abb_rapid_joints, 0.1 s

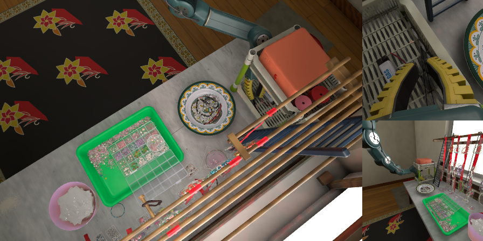R joints -47 27 7 40 -43 -67 79, 490 245 49, 60 -29 -75, -33 -94 10, 15. Torso joints 10. Base. Camera 652 -229 1048, -23 17 -96, 54 84 2
MoveAbsJ [-46.9,26.6,7.1,40.5,-43.4,-66.8,79.3], vmax, fine, tool0;
g_MoveTo 15.1;
Set_torso [9.6];
Set_base [0.0,0.0,0.0];

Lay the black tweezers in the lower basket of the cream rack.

MoveAbsJ [-48.4,21.3,10.3,46.7,-42.1,-65.7,74.4], vmax, fine, tool0;
g_MoveTo 14.0;
Set_base [0.0,-0.2,0.0];
